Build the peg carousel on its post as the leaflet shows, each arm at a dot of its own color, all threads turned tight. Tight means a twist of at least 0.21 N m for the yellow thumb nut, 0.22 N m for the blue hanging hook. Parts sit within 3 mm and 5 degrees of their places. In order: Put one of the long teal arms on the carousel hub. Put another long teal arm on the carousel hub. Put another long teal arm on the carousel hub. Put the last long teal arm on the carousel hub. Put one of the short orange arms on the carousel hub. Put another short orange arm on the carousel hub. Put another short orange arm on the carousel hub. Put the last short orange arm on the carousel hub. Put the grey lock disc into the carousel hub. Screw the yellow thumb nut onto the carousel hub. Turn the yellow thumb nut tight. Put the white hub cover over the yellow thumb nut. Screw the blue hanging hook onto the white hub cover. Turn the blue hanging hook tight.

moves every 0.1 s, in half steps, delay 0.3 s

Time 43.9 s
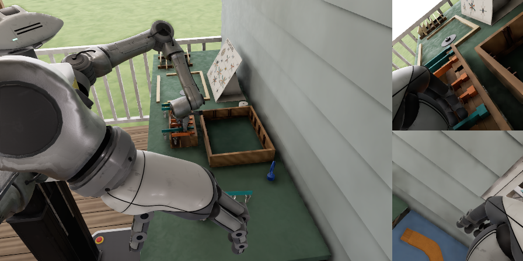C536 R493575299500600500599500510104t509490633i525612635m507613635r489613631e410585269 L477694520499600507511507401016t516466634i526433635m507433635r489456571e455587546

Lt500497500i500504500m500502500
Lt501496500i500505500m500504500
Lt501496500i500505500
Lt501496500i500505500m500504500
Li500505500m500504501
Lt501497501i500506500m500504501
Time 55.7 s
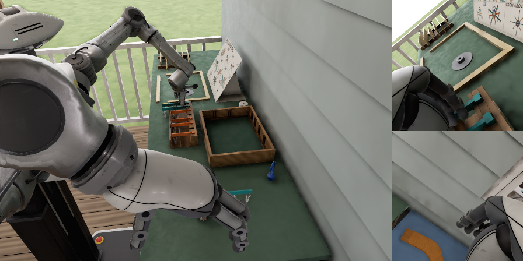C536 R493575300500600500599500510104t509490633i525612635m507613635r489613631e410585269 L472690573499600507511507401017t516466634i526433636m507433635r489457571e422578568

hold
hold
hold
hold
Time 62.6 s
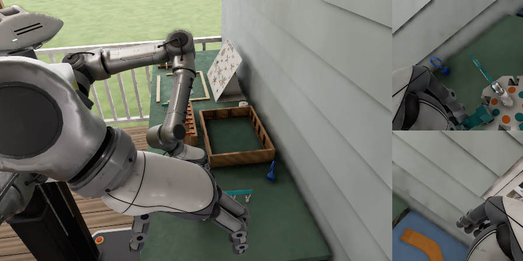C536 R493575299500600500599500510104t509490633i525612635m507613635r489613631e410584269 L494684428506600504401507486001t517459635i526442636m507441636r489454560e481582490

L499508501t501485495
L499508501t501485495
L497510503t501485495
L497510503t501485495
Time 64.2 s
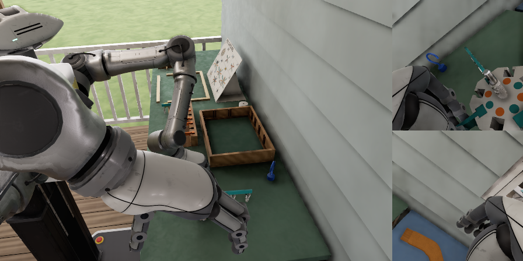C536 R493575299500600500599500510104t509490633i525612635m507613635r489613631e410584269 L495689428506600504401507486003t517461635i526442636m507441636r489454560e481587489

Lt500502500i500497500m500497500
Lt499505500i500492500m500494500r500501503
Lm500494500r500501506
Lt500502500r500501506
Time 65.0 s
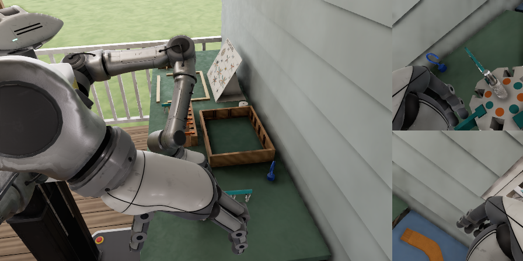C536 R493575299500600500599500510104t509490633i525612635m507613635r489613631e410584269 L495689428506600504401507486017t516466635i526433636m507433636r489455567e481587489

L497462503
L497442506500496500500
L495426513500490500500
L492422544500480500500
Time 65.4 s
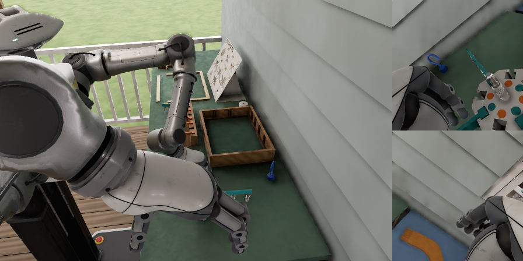C536 R493575299500600500599500510104t509490633i525612635m507613635r489613631e410584269 L494687428506600504401507486017t516466635i526432636m507433636r489456571e481585489

L488430577499472501500
L484454603499470501500e474458574
L481478617500468500500
L479492621501468501500
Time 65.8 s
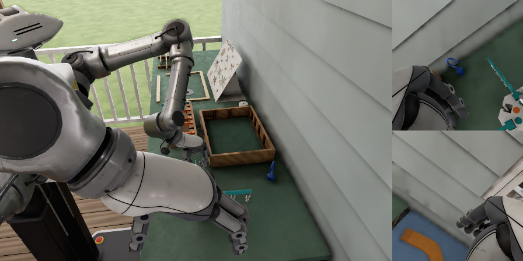C536 R493575299500600500599500510104t509490633i525612635m507613635r489613631e410584269 L493669437506600504404507473017t516466635i526432636m507433636r489456571e477571499

L480500622501468501500
L480502622503466500500
L479500621503466500500
L479500621500466500500
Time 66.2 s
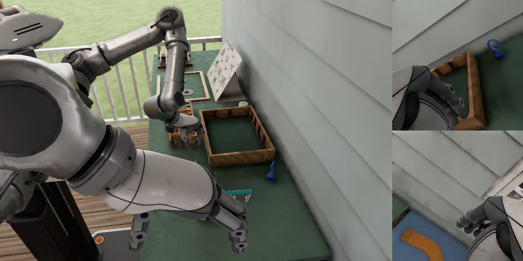C536 R493575299500600500599500510104t509490633i525612635m507613635r489613631e410584269 L490667460505600504412506454017t516466635i526432636m507433636r489456571e472568513

L480500622500468500500e438494586
L479500624501468499500e434492579
L479500621503466500500e431496576
L479502621501466501500e424500571
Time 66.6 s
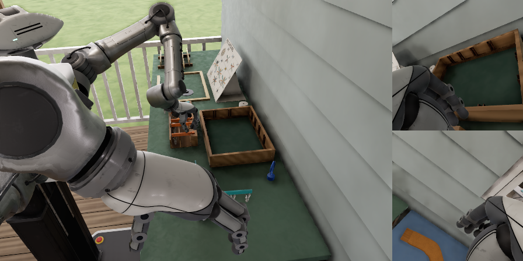C536 R493575299500600500599500510104t509490633i525612635m507613635r489613631e410585269 L486667486504600505426506433017t516466635i526432636m507433636r489456571e461567533

L480500622500468500500e416498568
L482498621501468499500
L479498621501468499500
L479500621501468499500
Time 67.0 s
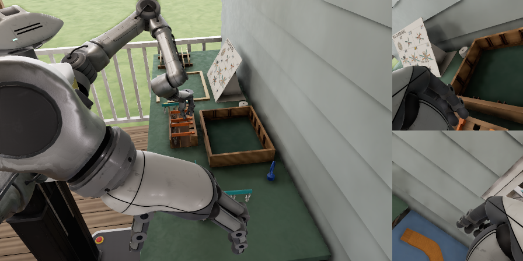C536 R493575299500600500599500510104t509490633i525612635m507613635r489613631e410585269 L481667512503600506445506417017t516466635i526432636m507433636r489456571e445566550

L481500620501468499500
L481500620501468501500e437504526
L481500620501468501500
L482498618501468499500
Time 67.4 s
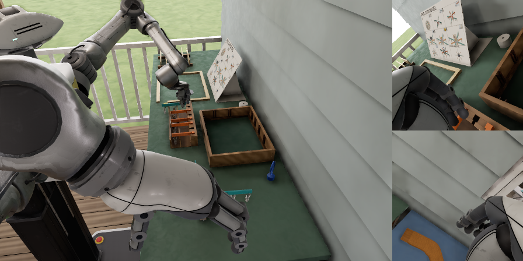C536 R493575299500600500599500510104t509490633i525612635m507613635r489613631e410585269 L477667539502600506467506406017t516466635i526432636m507433636r489456571e425567563

L481506617501468499500
L481528608501468499500
L484552594501470499500
L491576561503480497500e543526496
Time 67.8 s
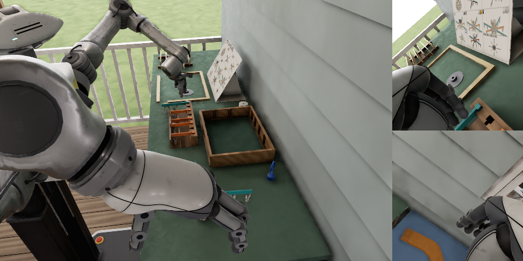C536 R493575299500600500599500510104t509490633i525612635m507613635r489613631e410585269 L473668569500600506494506400017t516466635i526432636m507433636r489456571e407569570

L496588525501490499500
L497576506503496500500
L497556500
L497538497
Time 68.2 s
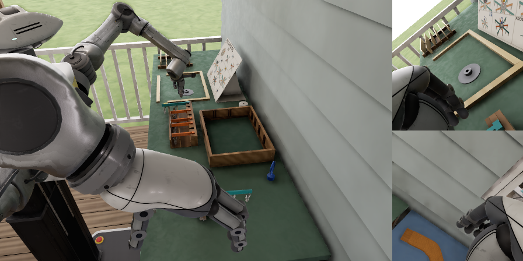C536 R493575300500600500599500510104t509490633i525612635m507613635r489613631e410585269 L470681583499600506510506401017t516466635i526432636m507433636r489456571e410572570

L497528497
L497514500
hold
hold
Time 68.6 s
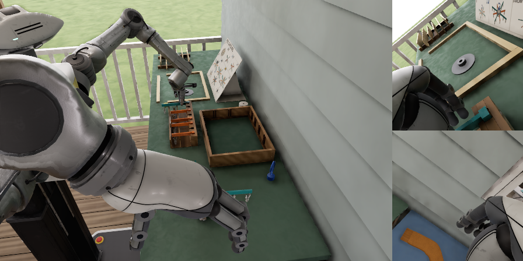C536 R493575299500600500599500510104t509490633i525612635m507613635r489613631e410585269 L470693583499600507511507401017t516466635i526432636m507433636r489456571e419579569

hold
hold
hold
L499498499
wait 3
Lt501496500i499506499m500504500
Lt501494500i499508499m500506500
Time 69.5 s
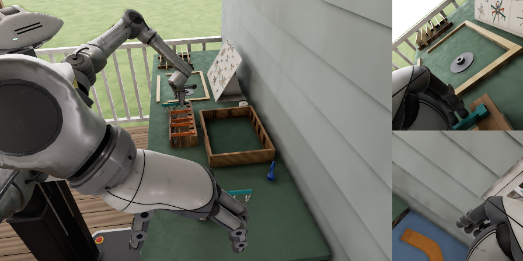C536 R493575299500600500599500510104t509490633i525612635m507613635r489613631e410585269 L470694583499600507511507401017t516466635i526432636m507433636r489456571e420580569

Lm500506500
Lt501495500i500505500m500506500
Lt501495500i500505500m500506500
Lt500498499i500501499m500502499
L499500499t501492497i499503498m499503497r500500499
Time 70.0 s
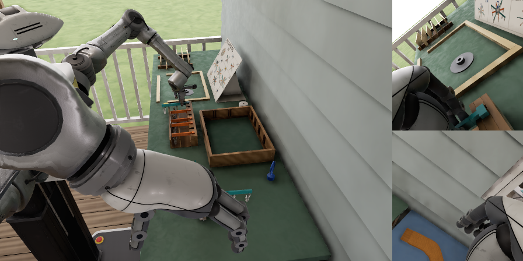C536 R493575299500600500599500510104t509490633i525612635m507613635r489613631e410585269 L470694583499600507511507401004t517460635i526440636m507440636r489456571e420580569

Lt501487495i498505497m499505496r500500497
L499492499t501486495i498507498m499506497
L497480500t501486495r500500497
L497466500t501487495r500500497
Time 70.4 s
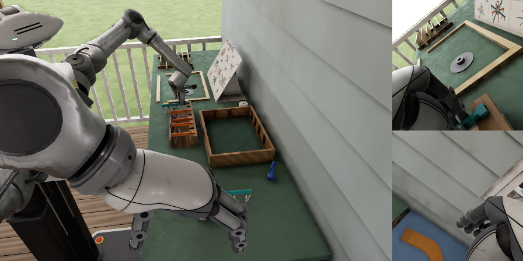C536 R493575299500600500599500510104t509490633i525612635m507613635r489613631e410585269 L470694583499600507511507401002t517459634i526440635m507441635r489456571e420580569

L497454500t501487495i499507497r500500497
L500432500500498500500t501487496r500499497
L500406497500494500500t501487495r500499497
L501394480500488500500t501487495r500499497e466460499
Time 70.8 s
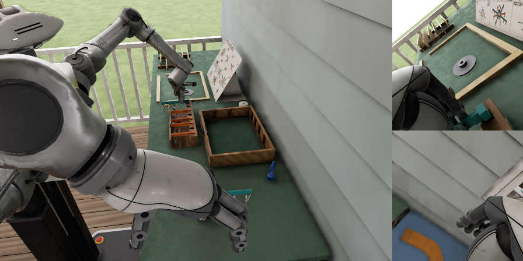C536 R493575299500600500599500510104t509490633i525612635m507613635r489613631e410585269 L470689583499600507511507401001t517458634i525440636m506441635r489456566e417578569

L504398452499480501500t501487495r500499497e490464493
L510420422499474501500t500487495e529474484
L515454396499472501500t500487496r500499498
L519478380501472501500t500487496r500499499
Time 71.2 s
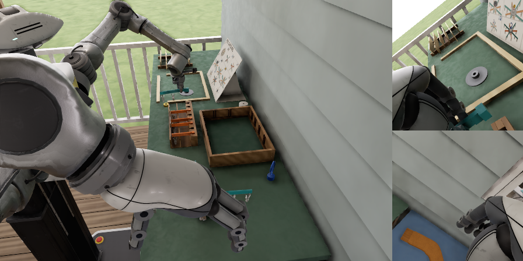C536 R493575300500600500599500510104t509490633i525612635m507613635r489613631e410585269 L471668580499600507517507402001t517458634i526441635m506441635r489455562e408570570

L518494376500472503500t500487496
L515500376499470501500t500487495e601502452
L514500375499470501500t500487495e599502445
L514500375499472501500t500487495
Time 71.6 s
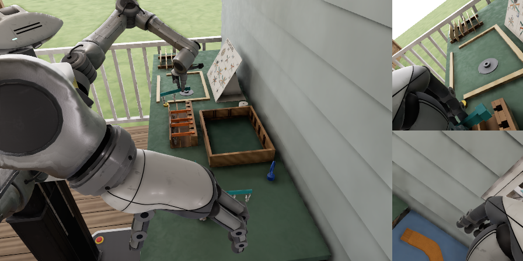C536 R493575299500600500599500510104t509490633i525612635m507613635r489613631e410584269 L475659557498600507537507407001t517459634i525441635m506441635r489454560e419566566

L515500373499472501500t500487496
L517502375499472501500t500487496
L515502376499472501500t500487496
L515502376497470500500t500487495e576518426
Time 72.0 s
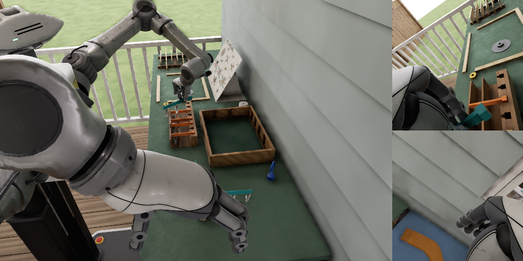C536 R493575299500600500599500510104t509490633i525612635m507613635r489613631e410585269 L478659529497600507556507418001t517459634i525441635m506441635r489453560e439567555

L515502376497470500500t500487495
L514500375497472500500t499487495
L514500375497472500500t499487495
L514502377497470500500t499487496
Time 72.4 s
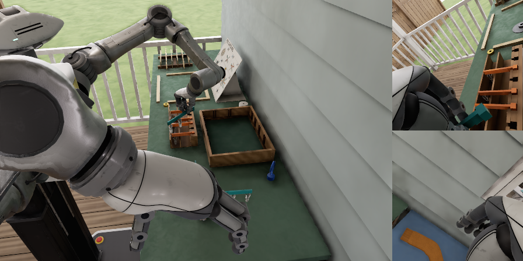C536 R493575299500600500599500510104t509490633i525612635m507613635r489613631e410585269 L483659502495600506573508432001t517459634i526441635m506441635r489453560e457571540

L514502377497470500500t499487496e547524418
L515502376497472500500t499487496
L515500376497472500500t499487495
L514502375496472498500t499487495
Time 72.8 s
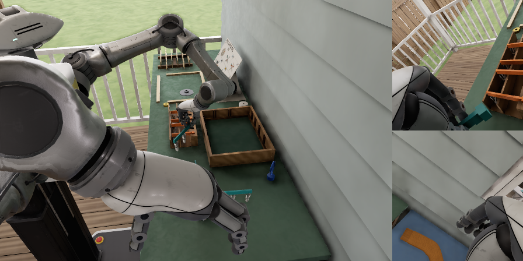C536 R493575299500600500599500510104t509490633i525612635m507613635r489613631e410585269 L486659474494600505586508449002t517459634i525441635m506441635r489453560e470576523

L514502375497472497500t499487495
L514502377499470499500t499487495
L514500377499470499500t499487496
L514500375497472497500t499487496
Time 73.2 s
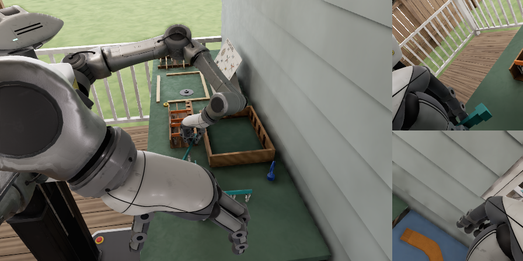C536 R493575299500600500599500510104t509490633i525612635m507613635r489613631e410585269 L490659447493600503594508468001t517459634i525441635m506441635r489453560e478581504

L514500375496472498500t499487496e505526403
L514506377497470500500t499487495i498507497
L514516380499472499500t498487495
L509540396497476497500t498487495
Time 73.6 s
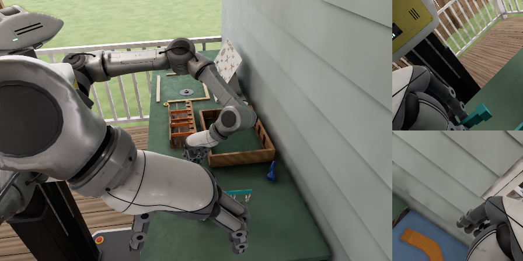C536 R493575299500600500599500510104t509490633i525612635m507613635r489613631e410584269 L494659419492600502599508489001t517459634i525441635m506441635r489453560e482588484

L507570425497482497500t498487496
L504582458497490497500t498487496
L499574484t498487496
L496556498t498487496
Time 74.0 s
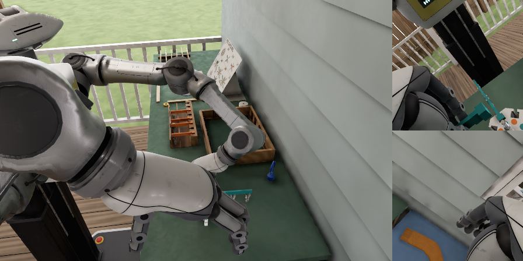C536 R493575299500600500599500510104t509490633i525612635m507613635r489613631e410584269 L498665395492600500599508508001t517459634i525441635m506441635r489453560e481596463

L494540500t498487495
L496522501t498487495m500505498
L496508501t498487495
Lt497487496
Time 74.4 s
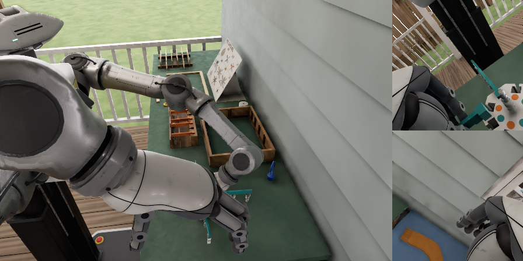C536 R493575299500600500599500510104t509490633i525612635m507613635r489613631e410584269 L498680392492600499599508511001t517459634i525441635m506441635r489453560e478608455

Lt497487496
Lt497487495
Lt497487495i499507498
Lt497487495
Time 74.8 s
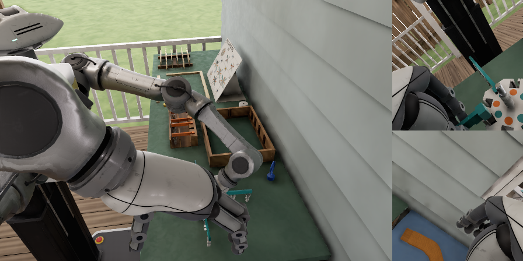C536 R493575299500600500599500510104t509490633i525612635m507613635r489613631e410584269 L498682391493600499599507511002t517459634i525441635m507441635r489453560e478610454

L496498504t497487495
L494498505t497487495
Lt497487495
Lt497487495
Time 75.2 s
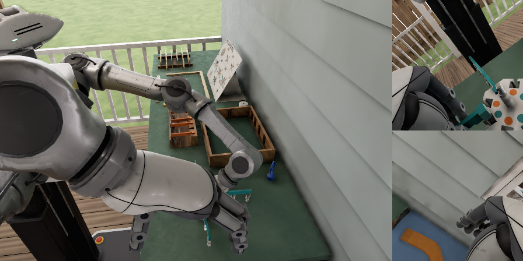C536 R493575299500600500599500510104t509490633i525612635m507613635r489613631e410584269 L498682392493600499599507511002t517459634i525441635m507441635r489453560e478610454

Lt497487495
Lt497487495
L499502501499502499500t497487495
L500506500497506500500t496487495
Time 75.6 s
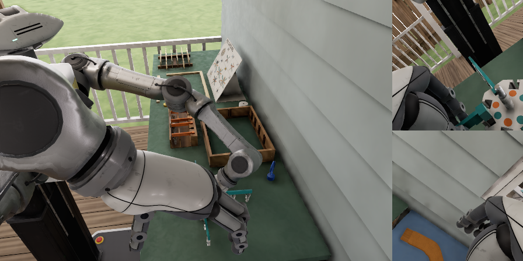C536 R493575299500600500599500510104t509490633i525612635m507613635r489613631e410584269 L498682392493600499599507511002t517459634i525441635m507441635r489453560e478610455

L499506501497504500500t496487495
L497504503t496487496
L497504503t496487496
L497506503t496487495
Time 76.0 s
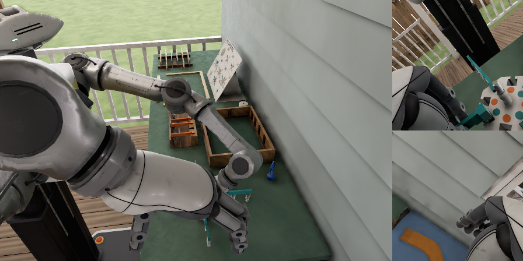C536 R493575299500600500599500510104t509490633i525612635m507613635r489613631e410584269 L498683392493600498599508508002t517459634i525441635m507441635r489453560e477611454

L496506501t496487495
L496506501t496487495
L497508503t496487495
L497508503t496487495
